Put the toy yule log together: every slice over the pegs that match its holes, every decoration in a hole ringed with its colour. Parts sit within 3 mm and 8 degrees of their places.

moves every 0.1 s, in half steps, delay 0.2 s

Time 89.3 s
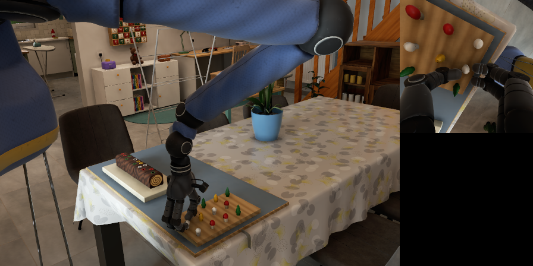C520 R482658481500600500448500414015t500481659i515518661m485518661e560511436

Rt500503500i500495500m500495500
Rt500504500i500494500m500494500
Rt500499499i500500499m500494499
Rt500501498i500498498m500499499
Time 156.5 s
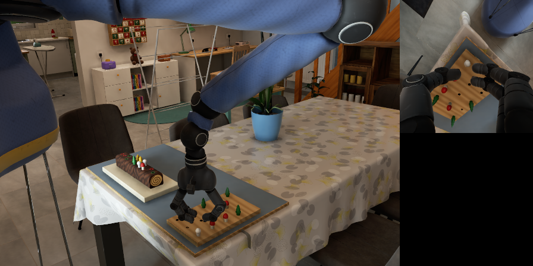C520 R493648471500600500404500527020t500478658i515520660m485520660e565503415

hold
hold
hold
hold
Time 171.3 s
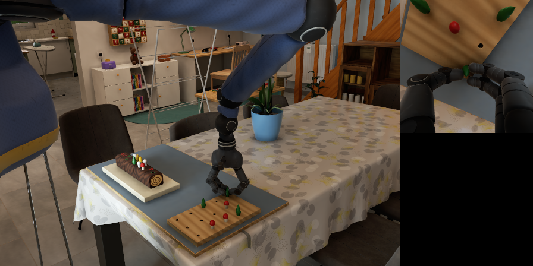C520 R519659527500600500408500540006t500484659i515513661m485510660e557505451

Rt500504498i500496498m500500499
hold
Rt500503499
R498490498
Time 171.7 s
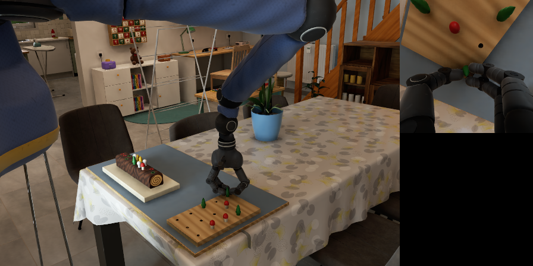C520 R519659527500600500408500540004t500484658i515513660m485509659e557505451

R498482498m500499500
R498476500i500496499
R496472501
R489450504500506500500
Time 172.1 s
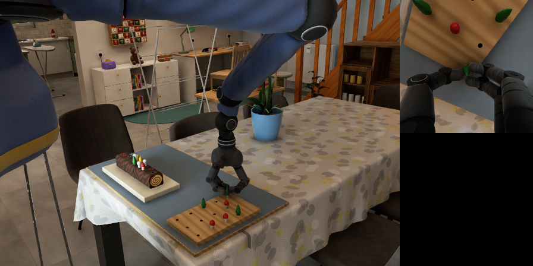C520 R519656527500600500408500540003t500485658i515513660m485508659e557504450

R476426511500512500500
R449416529500516500500e495470524
R420420546498520500500e483474555
R402432558498524500500e471482578
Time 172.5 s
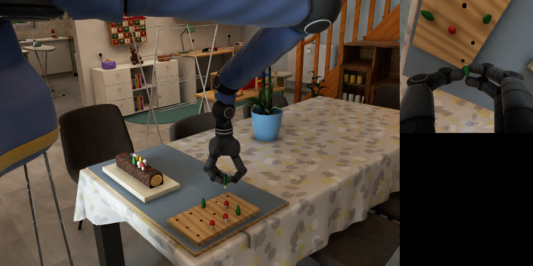C520 R514644530500600501411499546003t500485658i515512661m485508659e558498450

R393444564498528498500e465490587
R389454566498528498500e458496593
R389462564498528500500e454502592
R387464565500530500500e448508591
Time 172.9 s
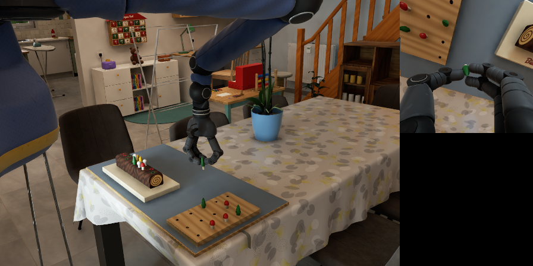C520 R493632542501600500422500562003t500485658i515512661m485508659e551495468

R387468565500530500500e442510592
R385466567500530500500e439504591
R387468565500530500500e437504587
R387466567500530500500e430502586
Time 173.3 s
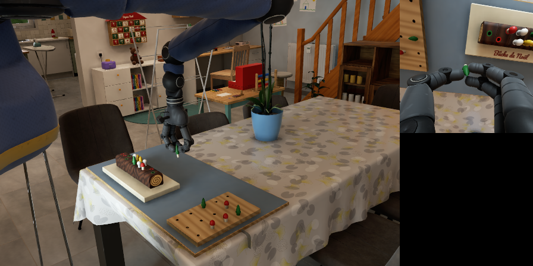C520 R470625556500600500437500578003t500485658i515512661m485508659e538496487

R387470567500530500500e423494588
R383480566500528500500e410478595
R385488565502528500500e408484587
R387500567502526502500e406508579
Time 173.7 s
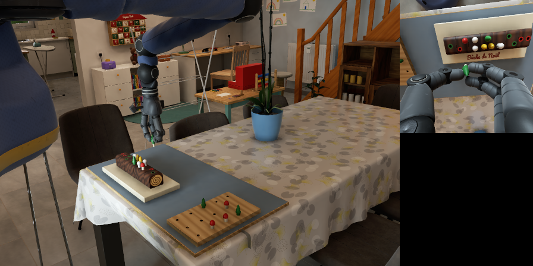C520 R446620570500600499455501590003t500485658i515512661m485508659e521494506

R393520564502524502500e408532569
R413552551502522500500i500495498
R436576536502520500500
R467576517502512500500
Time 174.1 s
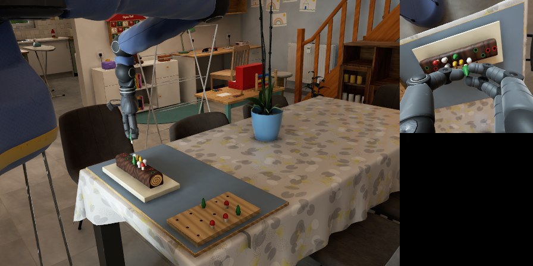C520 R425625583500600499472501596003t500485658i515512661m485508659e502498521

R489556504502506502500
R500528498
hold
hold
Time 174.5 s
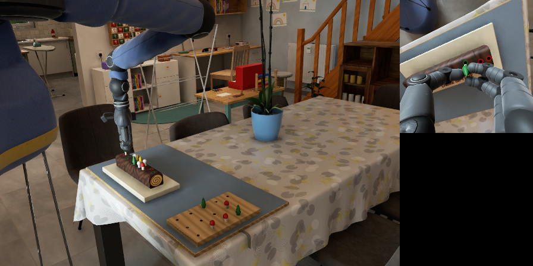C520 R420637586500600499479501598003t500485658i515512661m485508659e496508523

R498498498
hold
hold
hold
hold
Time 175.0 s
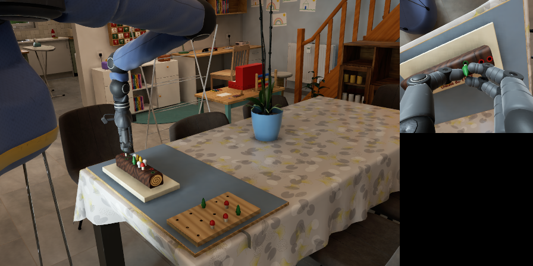C520 R420637586500600500478500598003t500485658i515512661m485508659e496508523

hold
R497498497
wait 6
R496500501
R496504501
R494508499
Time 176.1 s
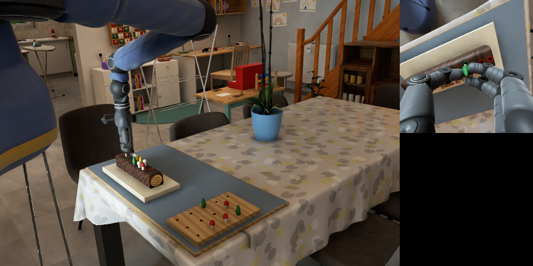C520 R421638586500600500478500598003t500485658i515512661m485508659e497508523

R493508497
R496508499
R500506500e498500500
R502506498
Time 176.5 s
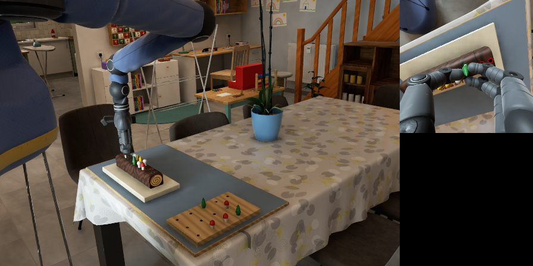C520 R420640586500600500478500598003t500485658i515512661m485508659e496510523

R500506498
R497510497
R498510498
R498510498
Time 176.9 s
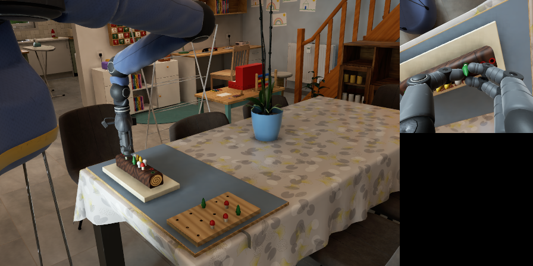C520 R420642585500600500478500598003t500485658i515512661m485508659e495510523

R498508498
R498504498
hold
hold
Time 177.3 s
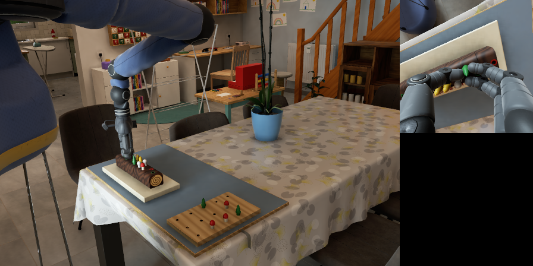C520 R420644585500600500478500598003t500485658i515512661m485508659e495512523

R498498498t500502500i500496498
Rt500501500i500499499
Rt500499500i500501500m500501500
Rt500498499i500502500m500503500
R498496498t500496499i500503500m500504500
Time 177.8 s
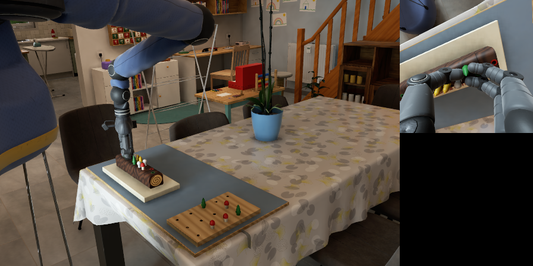C520 R420644585500600500478500598004t500484659i515512661m485508659e495512523

R498490498t500495500i500504500m500505500
R498470498t500491501i500509500m500511501
R500446498t500496501i500507500
R506414491e523450495
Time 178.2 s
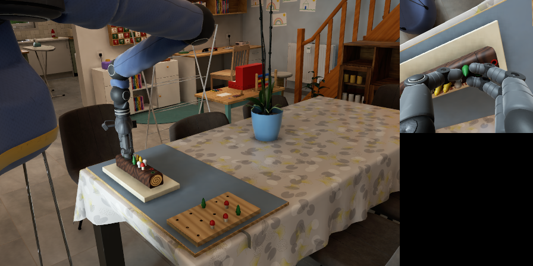C520 R420643585500600500478500598013t500479658i515516661m485513659e496510523

R517396476500502500500m500503500e536436488
R543406452i500500499
R566436427
R583470411498502498500
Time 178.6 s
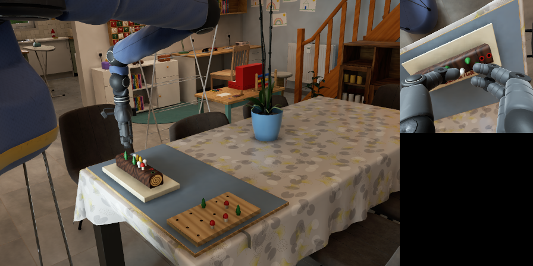C520 R423625582500600501479499598023t500476659i515522661m485521660e505498519

R588492406e589490426
R588510404498502500500e587500418
R588518406498502500500e586502412
R586524406498504500500
